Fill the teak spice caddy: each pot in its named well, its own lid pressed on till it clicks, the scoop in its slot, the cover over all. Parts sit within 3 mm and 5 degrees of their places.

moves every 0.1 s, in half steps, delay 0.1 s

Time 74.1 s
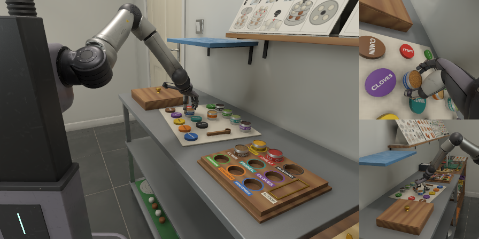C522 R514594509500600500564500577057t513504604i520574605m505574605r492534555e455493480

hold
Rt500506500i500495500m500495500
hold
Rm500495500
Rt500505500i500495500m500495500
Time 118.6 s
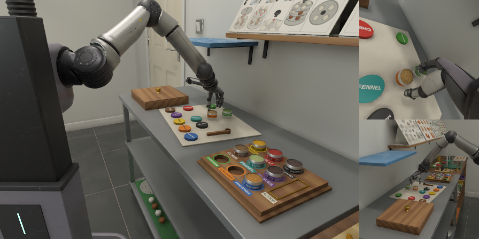C522 R540587498500600500572500570057t513504605i520574606m506574606r492534555e474491467

hold
hold
hold
R498500498
hold
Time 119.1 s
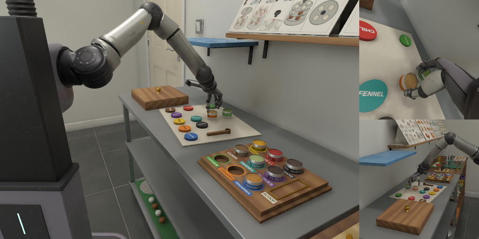C522 R540589500500600500571500571057t513504605i520574606m506574606r492534555e475492468

hold
R498510498
R498520496
R498526496
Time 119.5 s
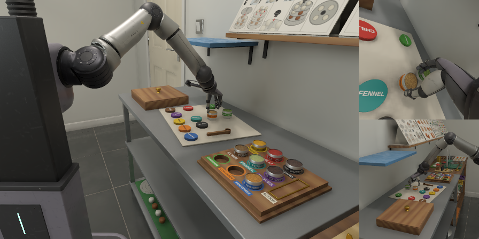C522 R540590499500600500571500571057t513504605i520574606m506574606r492534555e475493468

R498524498
R498516500
hold
hold
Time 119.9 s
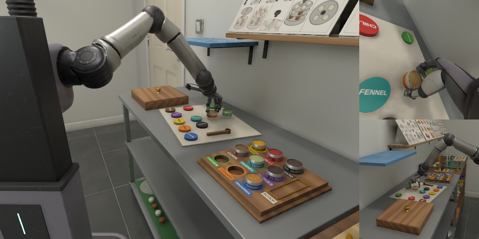C522 R540594499500600500571500571057t513504605i520574606m506574606r492534555e476496469

hold
hold
Rt500507500i500493500m500495500
Rt500510500i500490500
Ri500496500m500495500
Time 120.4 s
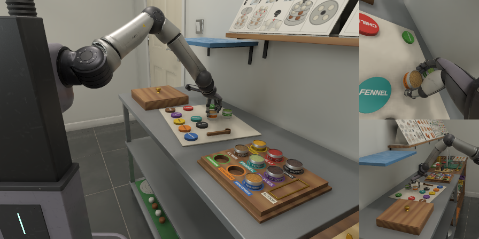C522 R540594499500600500571500571048t513509605i520569606m506571606r492534555e476496469

Rt500503500i500496500m500495500
Rt500499500i500499500m500499500
Rt500506499i499493499m500496499r500500499
Rt501516497i499491498m499493498r500500497
Rt502521495i499489498m499491497
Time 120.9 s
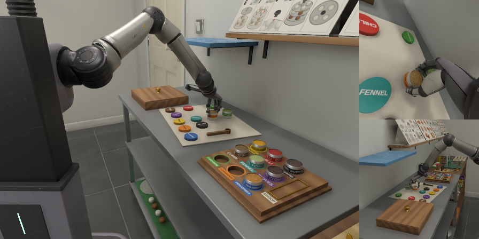C522 R540594499500600500571500571042t512512605i520566605m506567605r492534555e476496469

R498490496t502520496
R498476492t502520496i499487498m500490498r500500498
R497462476500502500500t501518496i499488498m500491498r500500498
R498454452500504500500t501516497i499489499m500492499r500500498
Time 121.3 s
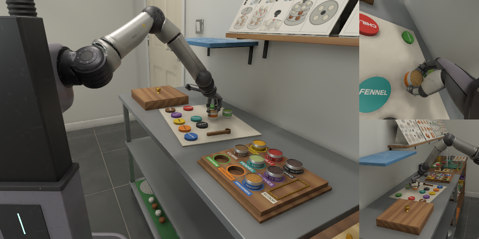C522 R540592499500600500571500571039t513514604i520565605m505565605r492534552e476494468

R498454422500508500500t501513498i499492499m500494499r500500498
R499462392500512500500t500511498i499493499m500496499r500500498
R499470372500514500500t500509499i499494499m501497499r500500498
R499476360500516500500t500507499i499495499r500501498
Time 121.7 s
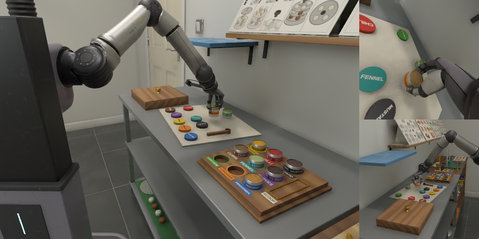C522 R540586487500600500574500568040t512513604i520565605m505565605r492534549e474487463

R499480356500516500500
R499482354500518500500t501511499i499494500m500496500
R499484354500518500500t501514498i499492499m500495499r500501499
R499484354498518500500t501516498i499491499m500494499
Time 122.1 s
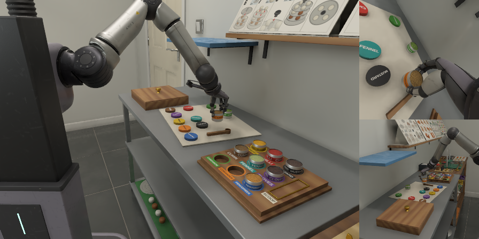C522 R540583464500600501579499561041t512512604i520565605m506566605r492535548e476483457

R499484354498516500500t501514498
R499484356498516500500t501512498i499492499m500495499
R499484356498516500500t501511499i499493499
R499484356496516498500t501509499i499494499m500496499
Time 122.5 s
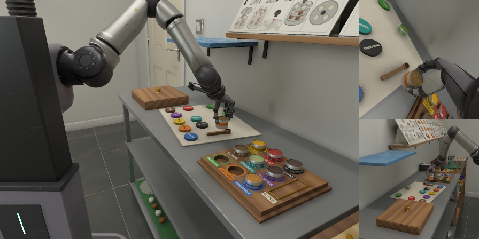C522 R541581441500600500585500553040t512513604i520565606m506565605r492536547e479483451

R499486356494516498500t501508499m500497499
R499490356492518496500
R499496356492518496500t501509499
R499504356492518496500t501512498m500496499e551548471
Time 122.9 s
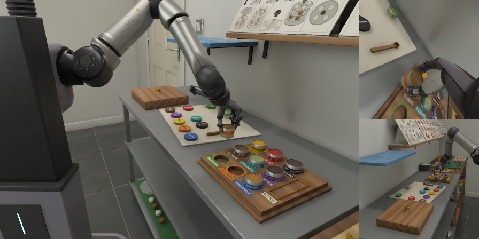C522 R541579418501600497589500545041t512512604i520565605m505565605r492536547e485485445

R499514362492516496500t501513498i499493499m500495499e557558469
R497528372490514497500
R499538396490512497500t501513498i499492499
R496544428490508497500
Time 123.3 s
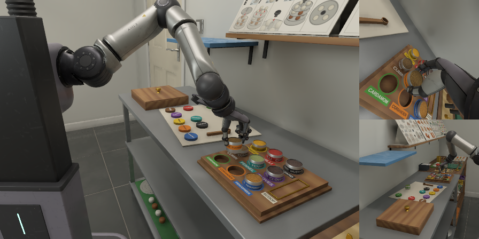C522 R541582397503600493593500538040t512513604i520565605m505565605r492536547e493494440

R498538458492506496500
hold
hold
hold
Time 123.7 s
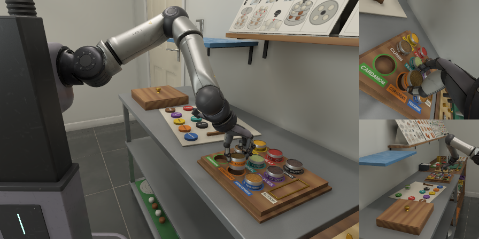C522 R541587389504599489594500534040t512513604i520565605m505565605r492536547e496498437

hold
hold
R496502502t501512498i499493499
R496506502
R496510502
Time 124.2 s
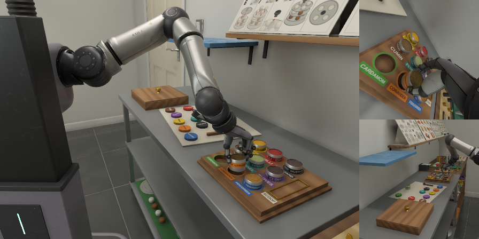C522 R541588389504599488594500534040t512513604i520565605m505565605r492536547e496498437

R496512504
R496512506
R496512508
R496512504508500502500e510520492
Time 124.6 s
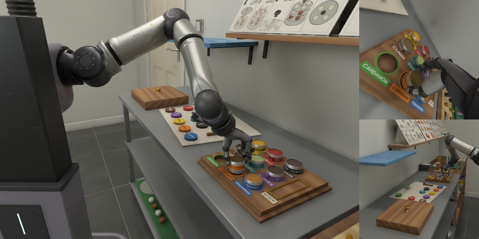C522 R541590390504599489594500534040t512513604i520565605m505565605r492536547e497499437

R500514496516500503500e517536487
R502516492520500505500
R502516492520500505500
R500512494
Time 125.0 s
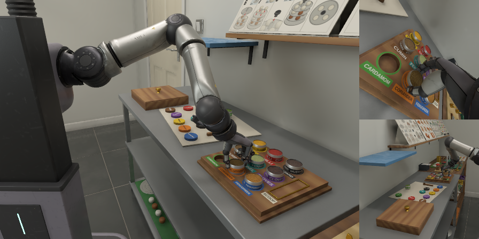C522 R541593389502600497594499534040t512513604i520565605m505565605r492536547e499504434

R498506498
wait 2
Rt501510499i500494499m500496499
R498498502t500503500i500498500m500499500
Rt500499500i500501500m500501500
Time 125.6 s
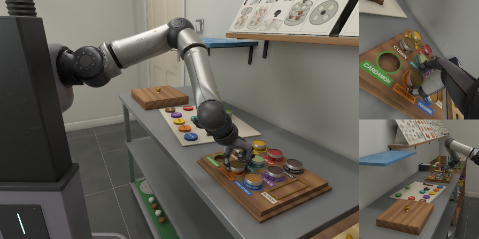C522 R541594389501600501594499534040t512513604i520565605m505565605r492536547e500505433

R498494502t500498500i500502500m500502500
R498482502t500497500i500503500m500503500
R498464504t500496500i500504500m500504500
R501450514500498500500t500494500i500507500m500506500r500499504
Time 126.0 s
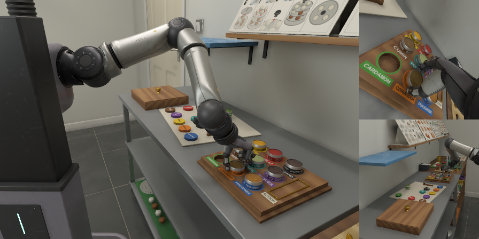C522 R541592389501600501594499534046t512510604i520568605m505568605r492536547e499504434

R502446530r500498505
R507456562500496500500r500498506
R513470591500494502500m500502500r500499505
R516484617498492502500
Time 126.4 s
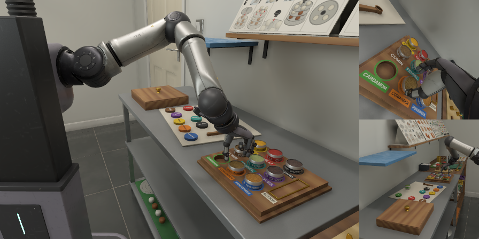C522 R542585394501600501593499536056t512505604i520574605m505573605r492534552e496499440

R519492635498490502500
R519498645498490500500
R519498647500490500500r500500501e456468550
R519500647500490500500
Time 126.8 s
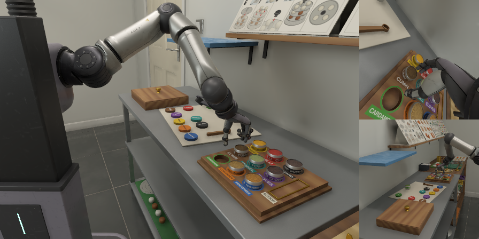C522 R545584415500600500592500540057t512505604i520574605m505574605r492534555e489493449

R519498647500490500500
R519498647500490500500
R522498649500490500500
R520500649500490500500
